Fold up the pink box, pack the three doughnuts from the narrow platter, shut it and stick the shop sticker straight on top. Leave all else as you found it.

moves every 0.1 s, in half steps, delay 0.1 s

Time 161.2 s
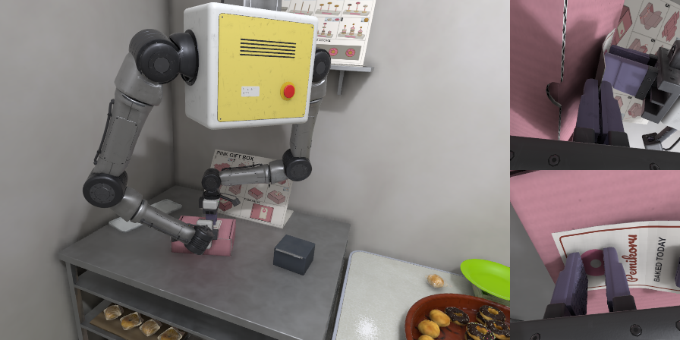C519 R466659534500600500496500400020e545593536 L465656516504534594502406534000e403588455

hold
R503512499
hold
L500496500501500498512
hold
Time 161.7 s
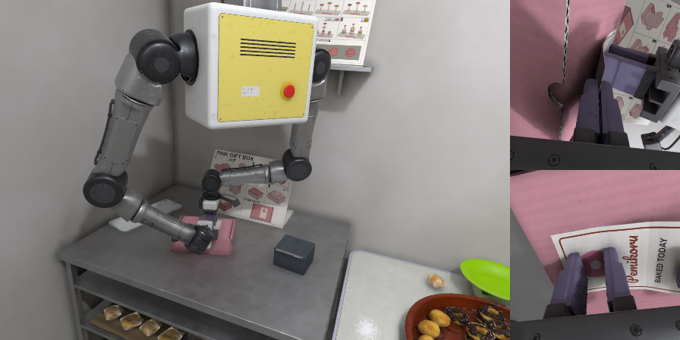C519 R466660534500600499496499400020e545593536 L465656517504535594502406535000e403588455

L500494500503500499514
L500492500
L500494493500500500500
L499496478
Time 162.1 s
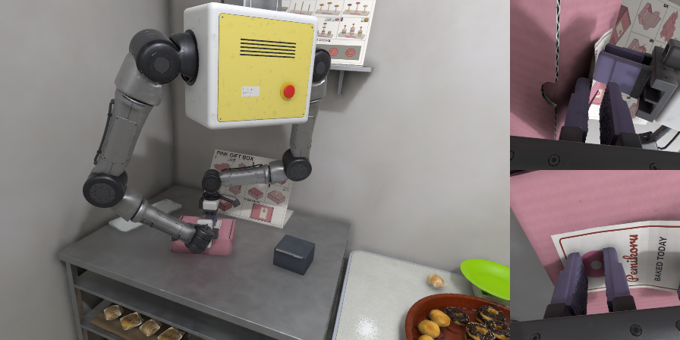C519 R466660534500600500496500400019e545593536 L465655517504534594501406534015e403588455

L498498466
L494498459
L488494458497500501512
L462486455490500501500
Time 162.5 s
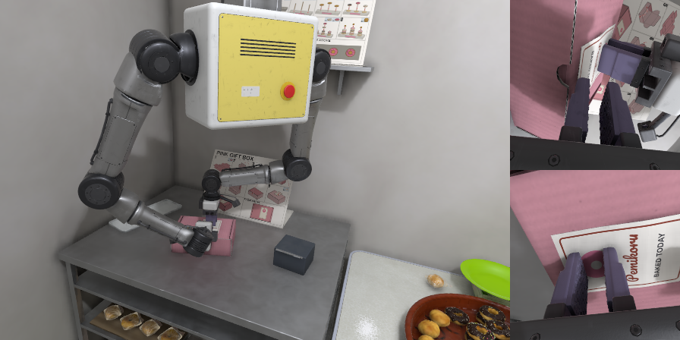C519 R466660534500600500496500400019e545593536 L465655510504534594501406534015e402588451

R501508494 L435476453483500501524e427458470
R500494465 L416470453478500501500e413444470
R498480431 L418466454476500502536e414438468
R497486421 L419468453476500502500
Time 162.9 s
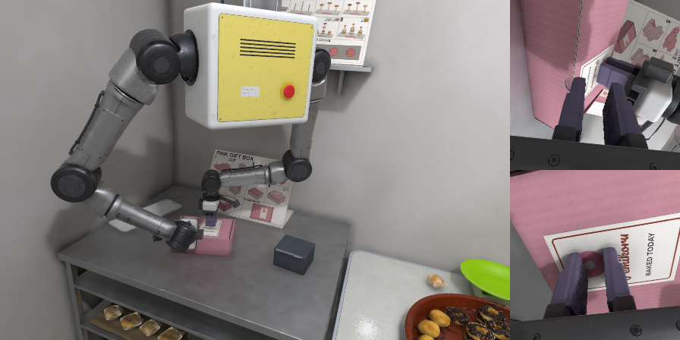C519 R465658527500600500496500400020e545594533 L450649500503548588502412548031e385577443

R496504437 L423470458478500501500
R499520467 L449480476486500501500
R501524487
R504516500
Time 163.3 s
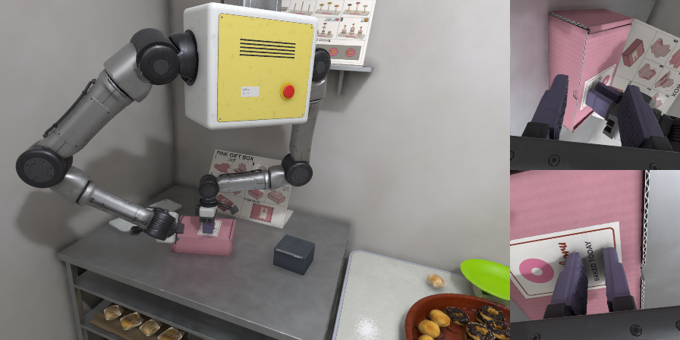C519 R465660519500600500496500400020e544595528 L439644493503558582502418558051e376568438

L501502503
hold
hold
hold
R520464505500500500508
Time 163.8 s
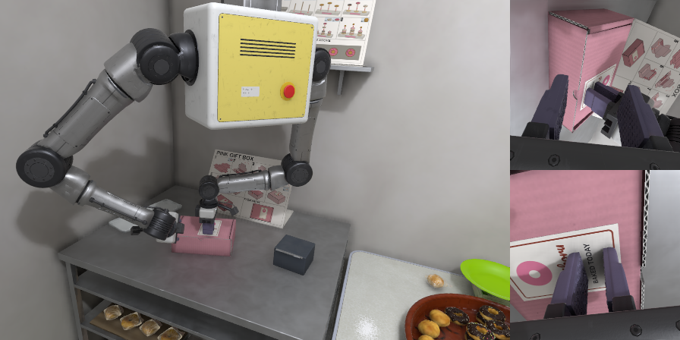C519 R465660519500600500496500400019e544595528 L439645494503558582502418558051e376568438

R539424510500500500522
R562418514
R577444516498500499536
R586462517
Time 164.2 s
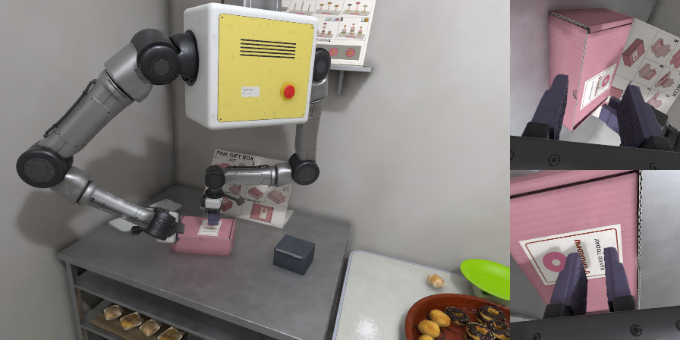C519 R471649520500600500496500400025e552594530 L439645494503558582502418557051e376568438

R587464518500500500536
R587464518e586470524
R581466517e579468525
R552478511
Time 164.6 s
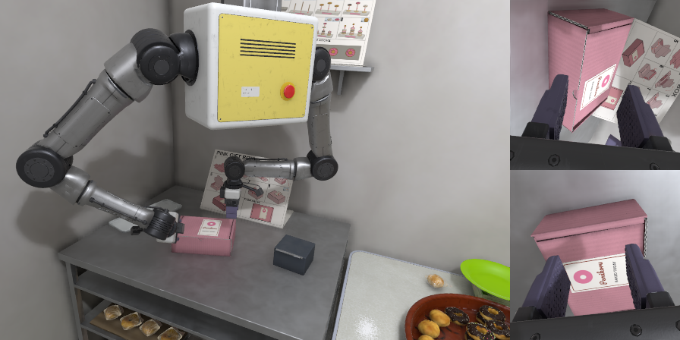C519 R491640524500600500496500400065e574588536 L439645494503558582502418557051e376568438

hold
R500500500
hold
hold
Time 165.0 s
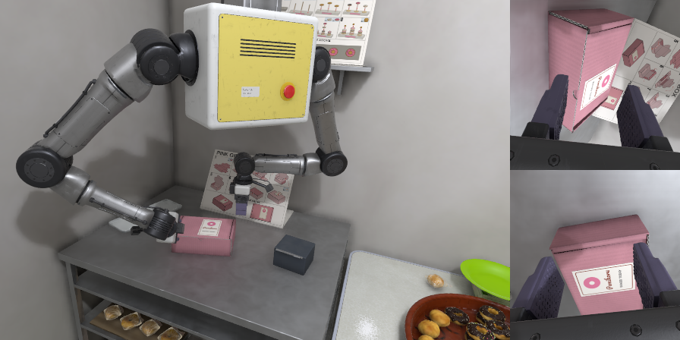C519 R495638525500600500496500400070e576587537 L439644494503558582502418557051e376568438

hold
hold
hold
hold
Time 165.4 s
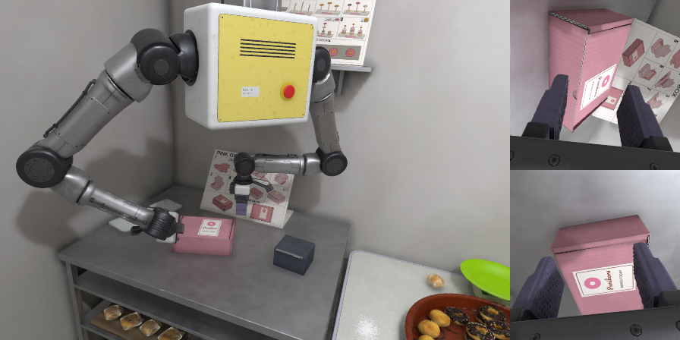C519 R496638525500600500496500400070e576587537 L439645494503558582502418557051e376568438

hold
hold
hold
hold
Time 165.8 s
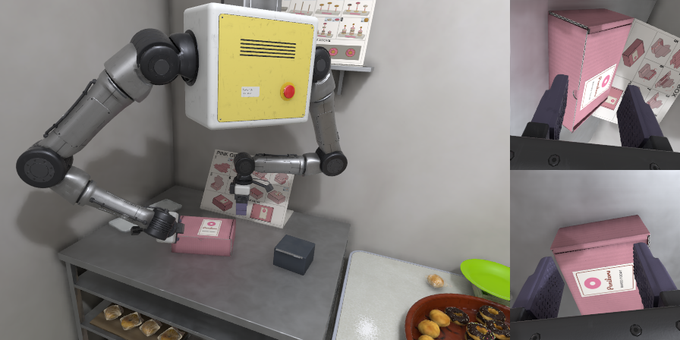C519 R496638525500600500496500400070e576587537 L439645494503558582502418557051e376568438

done
